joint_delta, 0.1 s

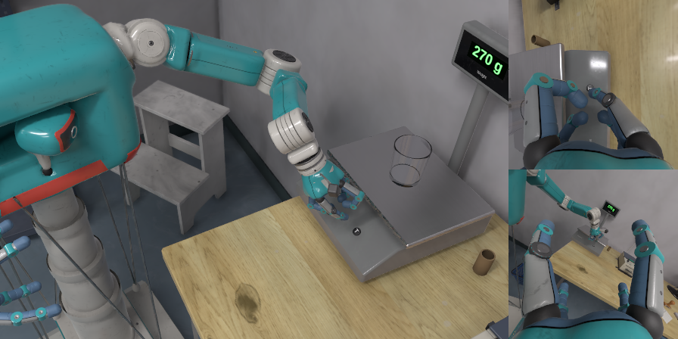R joints 37 39 -13 106 121 -65 59, 427 -109 1211, -6 100 -7, 95 4 -29, 126, tips 0 -73 123, 72 0 123, 0 72 123, -72 0 123. L joints 27 64 -22 113 -141 87 -27, 504 446 1016, 52 27 -81, 45 -89 0, 5, tips 0 0 123, 19 0 91, 0 -19 91, -18 0 93. Torso joints 525. Camera 940 -101 1785, -58 43 -69, 59 80 0

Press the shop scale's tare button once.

L491500498490494483496501t500500500i500500500m500499500r499500498
